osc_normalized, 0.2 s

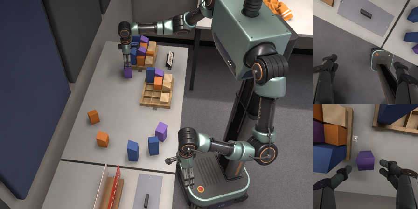R 481 -496 126, 0 0 -100, 19 98 0, 65, tips 0 -41 146, 12 40 147, -12 40 147. L 403 341 222, 0 0 -100, 0 -100 0, 126, tips 0 75 145, 12 -74 147, -12 -74 147. Base. Camera 664 884 1365, -16 -62 -77, -97 26 0

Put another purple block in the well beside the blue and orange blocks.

[0.001, 0.000, -0.107, 0.000, 0.000, 0.000, 0.11, 0.000, 0.014, 0.000, 0.000, -0.013, 0.000, 0.000, -0.011, 0.000, 0.000, 0.000, 0.000, 0.000, 0.000, 0.000, -1.00, 0.000, 0.000, 0.000, 0.000, 0.000, 0.000, 0.000, 0.000, 0.000, 0.000, 0.000, 0.000]
